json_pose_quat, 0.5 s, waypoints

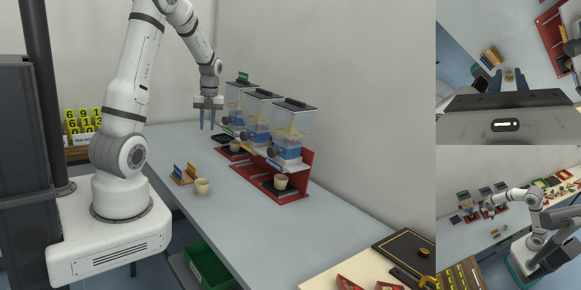R 448 229 219, -2 -3 -100, 87 -50 0, 28. Base. Camera -104 -694 585, 51 77 -38, 85 -52 7
{"arm": {"position": [0.448, 0.229, 0.219], "rotation": [0.009, 0.865, 0.501, -0.015], "gripper": 0.028}, "base": [0.000, 0.000, 0.000]}

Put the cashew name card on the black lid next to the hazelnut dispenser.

{"arm": {"position": [0.395, 0.242, 0.085], "rotation": [0.000, 0.711, 0.703, 0.000]}}
